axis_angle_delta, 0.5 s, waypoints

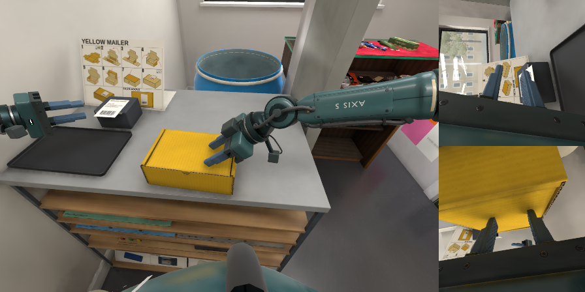R 463 63 943, 7 71 -70, -100 6 -4, 50. L 547 458 996, 70 -68 -22, -5 26 -96, 30. Base. Head 6 43. Camera 111 8 1300, 73 7 -68, 10 -100 0

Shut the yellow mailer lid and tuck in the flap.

right position: 0.0 -0.1 -0.8; rotation: -1.00 -0.06 0.05 0.9
left position: 1.2 3.0 -0.4; rotation: -0.54 0.45 0.71 12.2
base: 0.0 0.0 0.0
head: 0.1 0.0
